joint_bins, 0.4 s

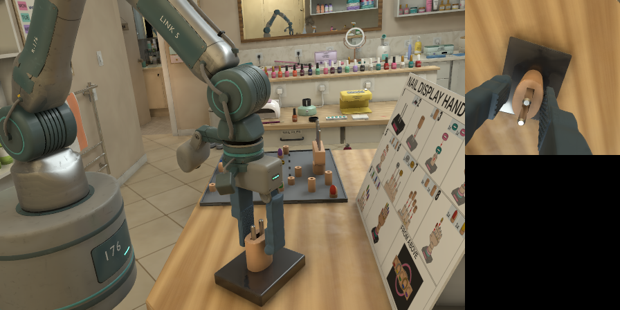R joints 13 30 108 0 43 -77, 534 -121 948, -2 0 -100, -90 44 2, 42. Torso joints 190. Camera 688 -659 1291, -29 90 -33, 96 27 -10

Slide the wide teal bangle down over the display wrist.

121 103 127 131 154 141 220 128
